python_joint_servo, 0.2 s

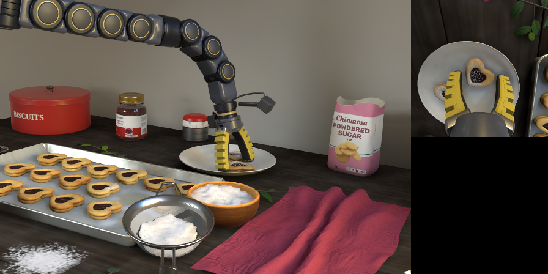R joints -62 34 -2 -1 -15 26 81, 306 537 27, 26 -1 -97, -20 -98 -4, 58. Camera 786 -444 357, -47 84 -25, 87 50 3
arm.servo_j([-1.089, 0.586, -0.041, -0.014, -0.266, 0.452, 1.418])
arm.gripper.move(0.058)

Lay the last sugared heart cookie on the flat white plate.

arm.servo_j([-1.085, 0.561, -0.043, 0.010, -0.261, 0.445, 1.424])
arm.gripper.move(0.056)
